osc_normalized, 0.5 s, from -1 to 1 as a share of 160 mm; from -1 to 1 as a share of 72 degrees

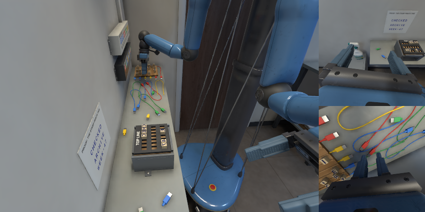R 299 -458 93, 17 21 -96, 48 84 27, 26. L 402 455 292, 84 -33 -42, -43 -89 -16, 94. Base. Camera 620 515 552, -32 -74 -59, -91 42 -3

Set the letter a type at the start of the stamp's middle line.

[-0.173, -0.692, -0.065, -0.004, -0.036, 0.106, 0.44, 0.000, 0.000, 0.000, 0.000, 0.000, 0.000, -1.00, 0.000, 0.000, 0.000]
